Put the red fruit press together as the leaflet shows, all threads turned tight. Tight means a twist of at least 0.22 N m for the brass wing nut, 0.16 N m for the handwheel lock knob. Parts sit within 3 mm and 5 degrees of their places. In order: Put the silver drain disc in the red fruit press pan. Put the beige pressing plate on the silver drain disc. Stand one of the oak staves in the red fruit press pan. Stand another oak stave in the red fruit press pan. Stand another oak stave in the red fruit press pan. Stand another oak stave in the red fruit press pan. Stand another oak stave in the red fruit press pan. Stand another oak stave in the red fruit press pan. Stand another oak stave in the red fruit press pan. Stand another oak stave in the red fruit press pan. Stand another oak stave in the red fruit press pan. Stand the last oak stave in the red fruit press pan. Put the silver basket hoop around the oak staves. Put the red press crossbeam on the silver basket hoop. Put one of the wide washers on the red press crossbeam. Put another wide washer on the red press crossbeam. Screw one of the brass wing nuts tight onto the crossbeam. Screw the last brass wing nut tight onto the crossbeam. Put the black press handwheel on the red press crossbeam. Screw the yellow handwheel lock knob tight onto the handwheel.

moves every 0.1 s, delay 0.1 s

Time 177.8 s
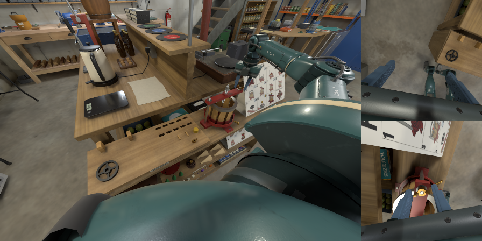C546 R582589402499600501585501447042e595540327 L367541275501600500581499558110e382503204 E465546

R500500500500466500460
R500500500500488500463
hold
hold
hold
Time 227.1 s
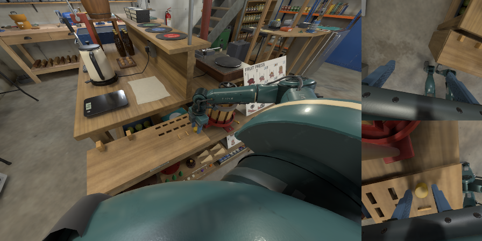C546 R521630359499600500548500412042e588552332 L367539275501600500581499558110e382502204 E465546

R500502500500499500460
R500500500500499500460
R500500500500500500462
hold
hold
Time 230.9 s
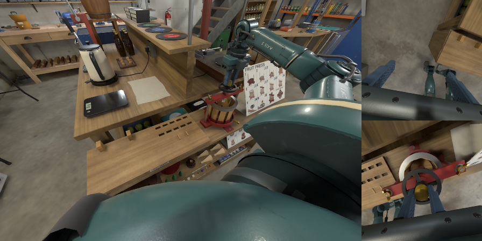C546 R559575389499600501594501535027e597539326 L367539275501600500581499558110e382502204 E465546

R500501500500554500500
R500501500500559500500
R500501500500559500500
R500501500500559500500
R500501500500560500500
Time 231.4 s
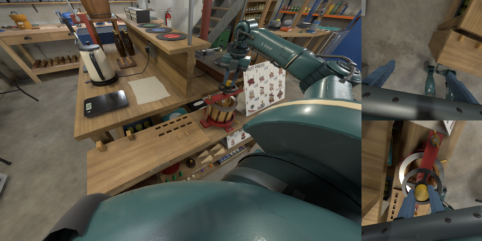C546 R559576389499600501580501440027e597539326 L367540275501600500581499558110e382502204 E465546

R500501500500560500500
R500501500500560500500
R500501500500560500500
R500501500500559500500e501497499 Le500501500
R500501500500559500500
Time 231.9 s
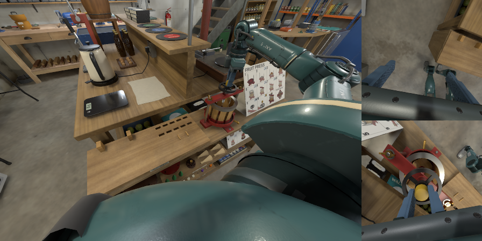C546 R559576389499600501480500402027e597540326 L367540275501600500581499558110e382502204 E465546

R500501500500560500500
R500501500500560500500
R500501500500560500500
R500501500500560500500
R500501499500559500500
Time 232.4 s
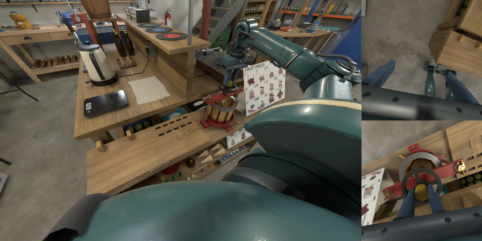C546 R559576389499600500403499476027e597539326 L367540275501600500581499558110e382502204 E465546

R500501499500559500500
R500501499500560500500
R500501500500560500500
R499501500500559500500
R499501500500559500500
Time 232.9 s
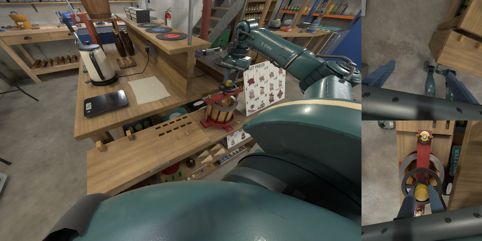C546 R559576389499600501436499577027e597539326 L367540275501600500581499558110e382502204 E465546

R499501500500560500500
R499501500500560500500e502497500
R499501500500559500500
R499502500500559500500
R499501500500546500500
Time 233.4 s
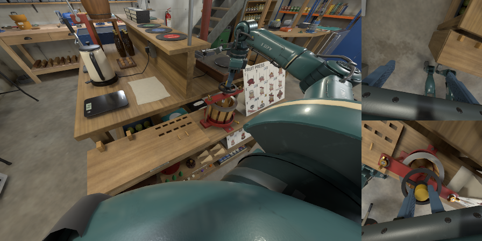C546 R559576389499600500541500591027e597539326 L367540275501600500581499558110e382502204 E465546

R499501500500523500500
hold
hold
R499500500500475500510
R499500500500450500509
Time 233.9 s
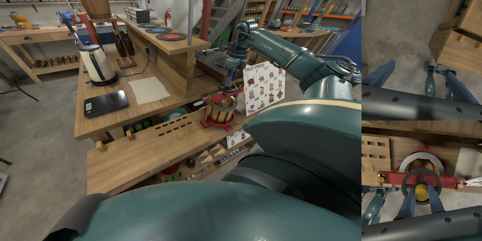C546 R559576389499600500565501576027e597539326 L367540275501600500581499558110e382502204 E465546

R499499500500440500500
R500499500500440500500
R501500501500440500500
R501500501500440500500
R500500500500441500500
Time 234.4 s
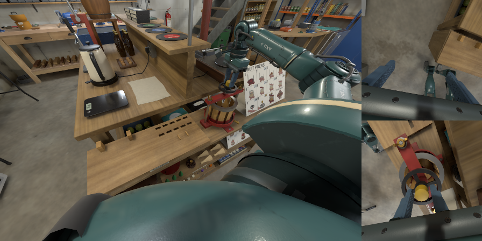C546 R559576389499600500460499592036e597539326 L367540275501600500581499558110e382502204 E465546

R500500500500441500500
R500500500500440500500
R500500500500440500500
R500500500500440500500
R500500500500441500500
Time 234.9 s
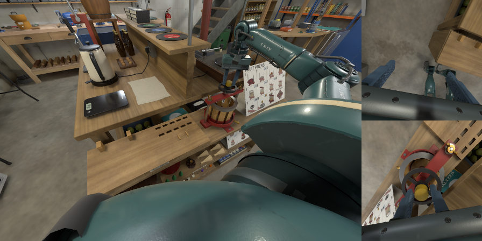C546 R559576389499600500400499504036e597540326 L367540275501600500581499558110e382502204 E465546

R500500500500441500500
R500500500500440500500e502496499 Le501500500
R500500500500440501500
R500499500500441501500
R500500500500441500500
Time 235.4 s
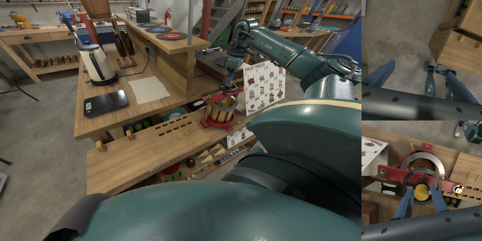C546 R559576389498600500453500412036e597538326 L367540275501600500581499558110e382502204 E465546

R500500500500440500500
R500500500500440500500
R500500500500441500500
R500500500500441500500
R500500500500440500500
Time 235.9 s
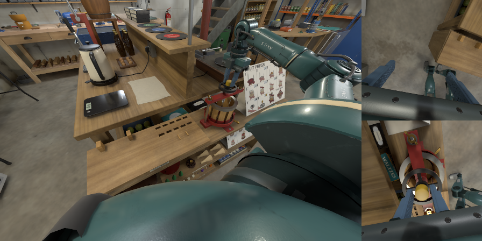C546 R559576389499600501559501419036e597539326 L367540275501600500581499558110e382502204 E465546

R500500500500440500500
R500500500500441500500
R500500500500441500500
R500500500500445500464
R500500500500465500500
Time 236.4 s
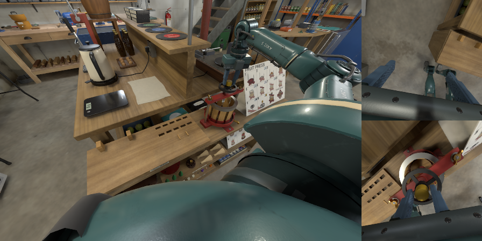C546 R559576389498600501598501518035e597539326 L367540275501600500581499558110e382502204 E465546

hold
R500501500500498500500
R500501500500504500500
R500501500500525500500
R500501500500547500500
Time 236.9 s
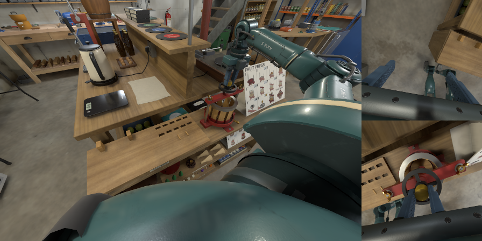C546 R559576389498600501595501531027e597539326 L367540275501600500581499558110e382502204 E465546

R500501500500557500500
R500501500500560500500e501498500
R500501500500560500500
R500501500500559500500
R499501500500560500500
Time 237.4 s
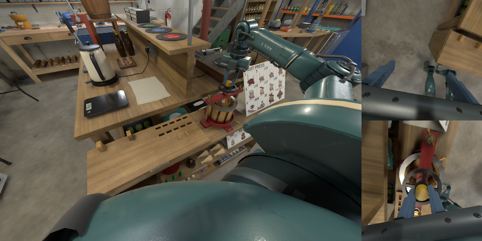C546 R559576389499600501572502431027e597539326 L367540275501600500581499558110e382502204 E465546

R499501500500560500500
R499501500500559500500
R500501500500559500500
R500501500500560500500
R499501500500560500500
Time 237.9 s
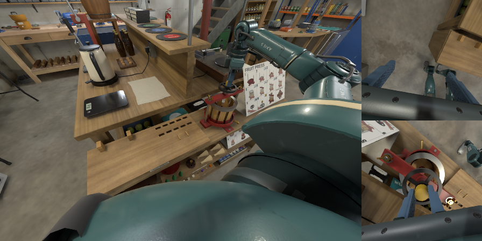C546 R559576389499600501469500405027e597539326 L367540275501600500581499558110e382502204 E465546

R499501500500560500500
R499501500500560500500e501497499 Le501500500
R500501500500559500500
R500501500500559500500
R500501500500560500500
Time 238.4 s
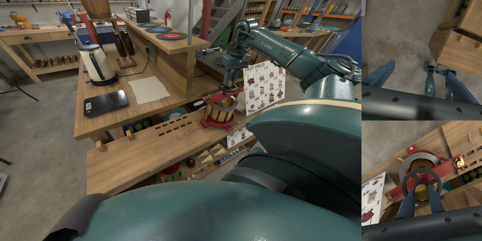C546 R559576389499600500401499486027e597538326 L367539275501600500581499558110e382502204 E465546

R499501500500560500500
R499501500500560500500
R500501500500560500500
R500501500500559500500
R500501500500559500500
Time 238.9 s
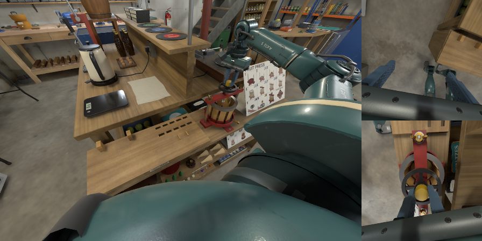C546 R559576389499600500445499584027e597539326 L367540275501600500581499558110e382502204 E465546

R500501500500560500500
R500501500500560500500
R500501500500559500500
R500501500500555500500
R500501500500535500500
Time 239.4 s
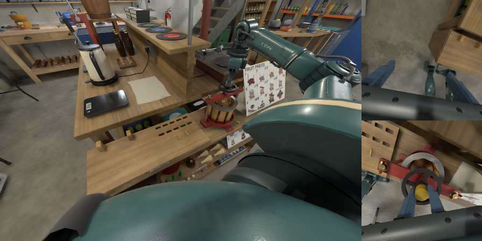C546 R559576389498600500551500586027e597539326 L367540275501600500581499558110e382502204 E465546

R500501500500513500500
hold
hold
R500501500500475500510
R500501500500450500500e502497500
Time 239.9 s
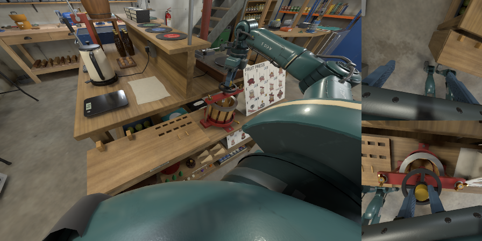C546 R559576389498600501564501577027e597539326 L367540275501600500581499558110e382502204 E465546

R500500500500441500500
R500499500500440500500
R500500500500440500500
R500500500500441500500
R500500500500441500500
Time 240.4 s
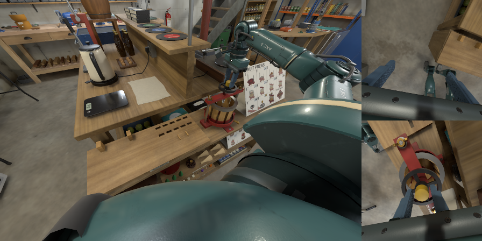C546 R559576389499600500460499592037e597539326 L367540275501600500581499558110e382502204 E465546

R500500500500440500500
R500500500500440500500
R500500500500440500500
R500500500500441500500
R500500500500441501500
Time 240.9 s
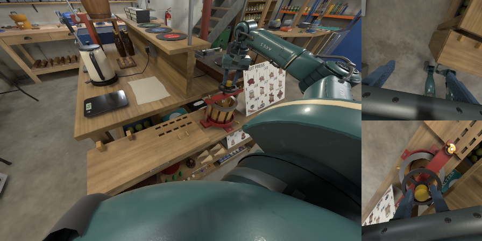C546 R559576389499600500400499504037e597539326 L367540275501600500581499558110e382502204 E465546

R500500500500440501500
R500500501500440500500
R500500501500441500500
R500500500500441500500e502497500
R500500499500440500500
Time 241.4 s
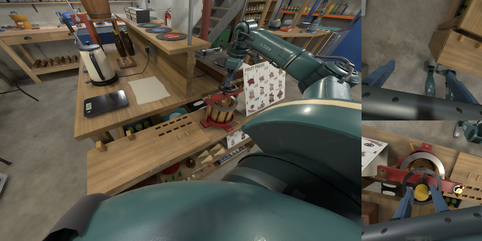C546 R559576389499600500453499412037e597540326 L367540275501600500581499558110e382502204 E465546

R500499500500440500500
R500500500500441500500
R500500500500441500500
R500500500500440500500
R500500500500440500500
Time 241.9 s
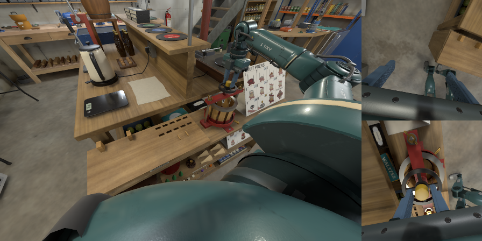C546 R559576389499600501559501419037e597539326 L367540275501600500581499558110e382502204 E465546

R500500500500441500500
R500500500500441500500
R500500500500440500500
R500500500500444500463
R500500500500466500500
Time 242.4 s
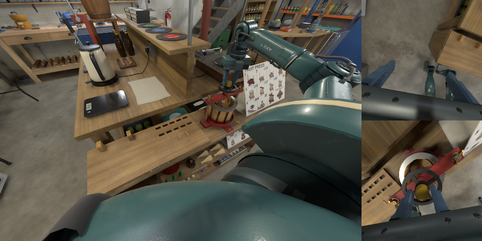C546 R559577389499600501598501518037e597539326 L367540275501600500581499558110e382502204 E465546

R500500500500488500500
hold
R500500500500504500500
R500500500500525500500
R500500500500548500500
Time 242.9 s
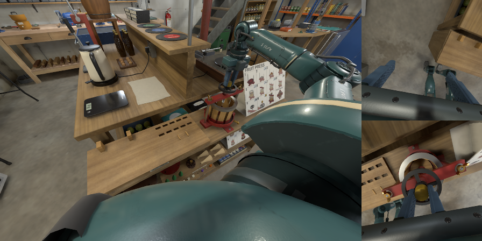C546 R559577389499600501595501531026e597539325 L367540275501600500581499558110e382502204 E465546

R499500500500558500500
R499500500500559500500e500497500 Le501500500
R500500500500559500500
R500500500500560500500
R500500500500560500500
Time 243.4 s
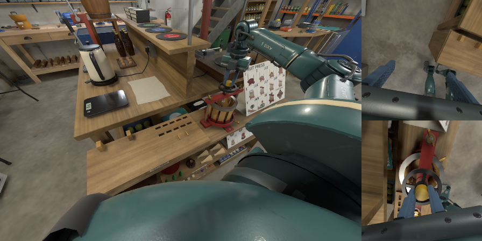C546 R559576389499600501572501431026e597538326 L367540275501600500581499558110e382501204 E465546

R500500500500559500500
R500500500500560500500
R500500500500560500500
R500500500500560500500
R500500500500560500500
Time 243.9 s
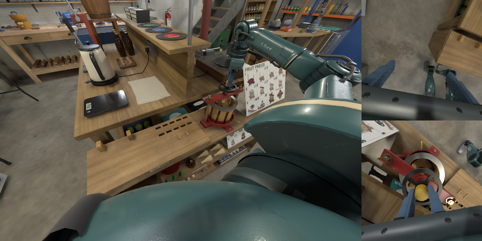C546 R559576389499600500469500405026e597539326 L367540275501600500581499558110e382501204 E465546

R500500500500559500500
R500500500500559500500
R500500500500560500500
R500500500500560500500
R500500500500560500500
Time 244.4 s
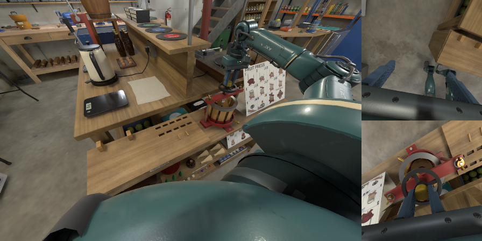C546 R559576389499600500401499487026e597539326 L367540275501600500581499558110e382501204 E465546

R500500500500559500500e501497500
R499500500500559500500 Le498503501
R499500500500560500500
R499500500500560500500
R500500500500560500500
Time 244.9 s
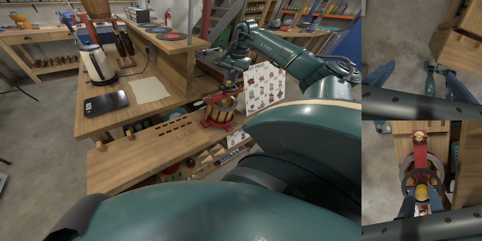C546 R559576389498600500445499584026e597539326 L367540275501600500581499558110e382502204 E465546

R500500500500559500500
R499500500500559500500
R499500500500560500500e501498500
R499500500500556500500
R499500500500535500500
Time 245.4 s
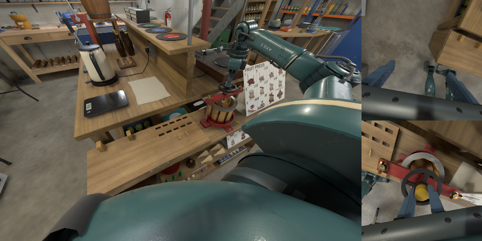C546 R559577389498600501551500586026e597539326 L367540275501600500581499558110e382502204 E465546

hold
R499500500500502500500
hold
hold
R499500500500474500510
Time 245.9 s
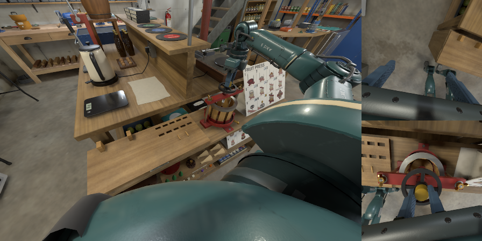C546 R559577389498600501568501573026e597539326 L367540275501600500581499558110e382502204 E465546

R499500500500449500500
R500500500500440500500
R501500500500440500500
R501500500500441500500
R500500500500441500500
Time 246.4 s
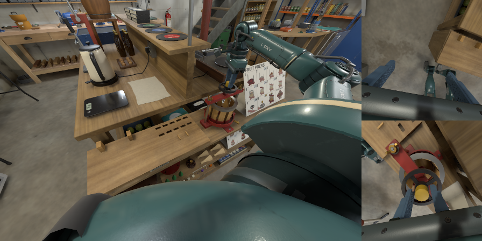C546 R559577389498600500482500598036e597540326 L367540275501600500581499558110e382502204 E465546

R500500500501440500500
R500501500501440500500
R500500500500441500500
R500500500500441500500
R500500500500441500500e500497500 Le501500500
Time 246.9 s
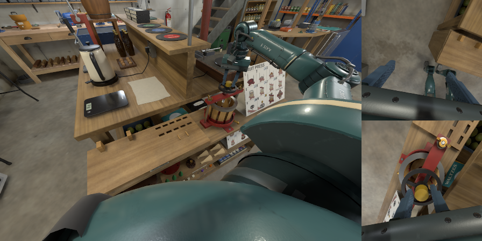C546 R559577389498600500404498526036e597540326 L367540275501600500581499558110e382502204 E465546

R500500500500440500500
R500499500500440500500
R500500500500441500500
R500500500500441500500
R500500500500440500500
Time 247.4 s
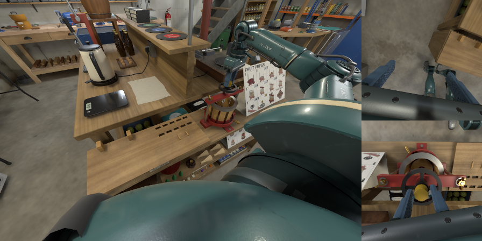C546 R559576389499600500434499425036e597539326 L367540275501600500581499558110e382502204 E465546

R500500500500440500500
R500500500500441500500
R500500500500441500500
R500500500500440500500
R500500500500440500500
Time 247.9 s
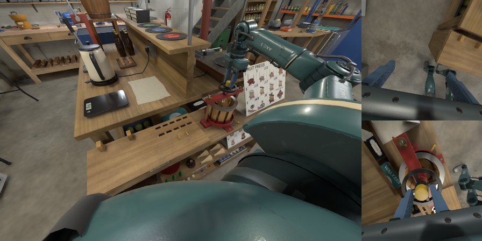C546 R559576389499600501540501408036e597539326 L367540275501600500581499558110e382502204 E465546

R500500500500441500500
R500500500500441500500
R500500500500440500500
R500500500500440500500e501497500
R500500500500445500464
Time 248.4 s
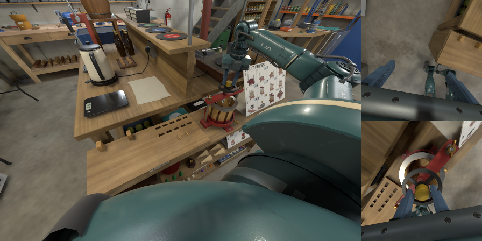C546 R559576389499600501600502496036e597539326 L367540275501600500581499558110e382502204 E465546

R500500500500466500500
R500501500500487500500
hold
R500500500500504500500
R500500500499525500500
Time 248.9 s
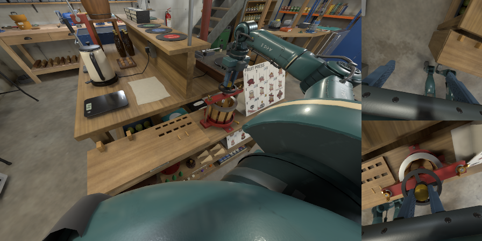C546 R559577389498600501593501537027e598539325 L367540275501600500581499558110e382502204 E465546

R500500500500548500500
R499500500500558500500
R500500500500559500500
R500500500500559500500
R500500500500560500500
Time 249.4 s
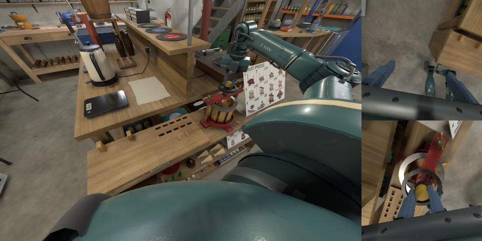C546 R559577389499600501586501449027e597540326 L367540275501600500581499558110e382502204 E465546

R500500500500560500500
R500500500500560500500
R500500500500560500500
R500500500500560500500
R500501500500559500500e501497499 Le501500500
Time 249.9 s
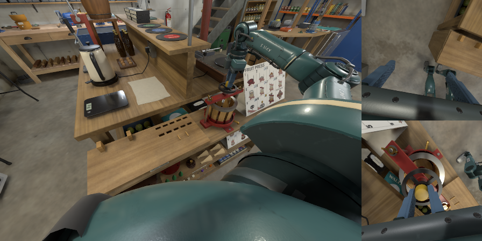C546 R559577389499600500491500400027e597540326 L367540275501600500581499558110e382502204 E465546

R500501500500559500500
R500500500500560500500
R500501500500560500500
R500501500500560500500
R500501500500560500500
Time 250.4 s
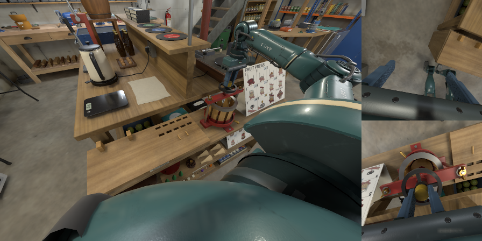C546 R559577389499600500406499465027e597539326 L367540275501600500581499558110e382502204 E465546

R500501500500559500500
R500501500500559500500
R500501500500560500500
R499501500500560500500
R499501500500560500500
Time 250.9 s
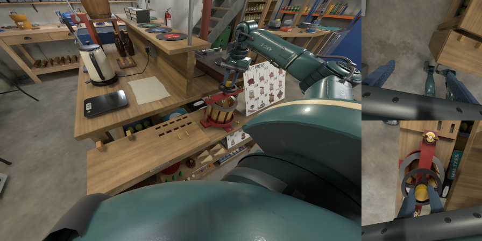C546 R559577389498600501428498569027e597539326 L367540275501600500581499558110e382502204 E465546

R499501500500559500500
R500501500500559500500
R500501500500560500500
R499501500500560500500e501497501
R499501500500555500500
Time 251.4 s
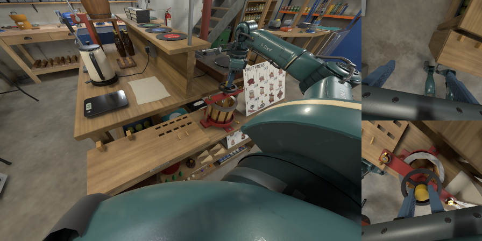C546 R559577389499600501531500595027e597540326 L367540275501600500581499558110e382502204 E465546

R499501500500535500500
hold
hold
hold
R499500500500475500510
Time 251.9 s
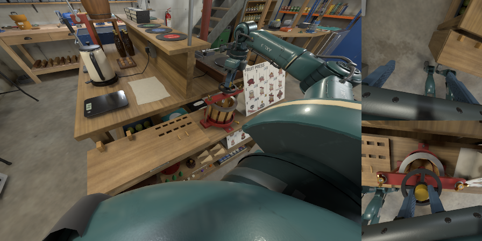C546 R559577389499600501568500574027e597539325 L367540275501600500581499558110e382502204 E465546

R499500500500450500500
R499500500500441500500
R500500500500440500500
R501500500500440500500
R501500500500441500500
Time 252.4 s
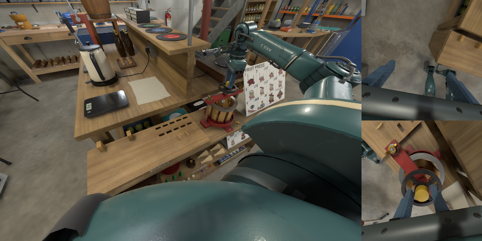C546 R559577389498600501482499598037e597539325 L367540275501600500581499558110e382502204 E465546

R500500500500441500500
R500500500500441500500
R500500500500441500500
R500500500500441500500
R500500500500440500500
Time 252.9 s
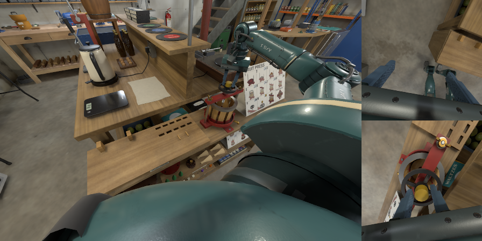C546 R559577389498600500404498527037e597540326 L367540275501600500581499558110e382502204 E465546

R500500500501444500463
R500500501501466500500
R500500500500488500500
hold
R499500500500504500500
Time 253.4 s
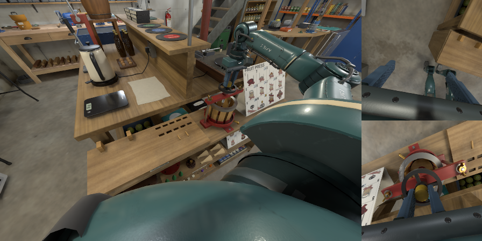C546 R559577389499600501407499463027e597540326 L367540275501600500581499558110e382502204 E465546

R499500500500524500500
R499500500500546500500e500497500 Le501500500
R500500500500556500500
R500500501500558500500
R500500501500557500500
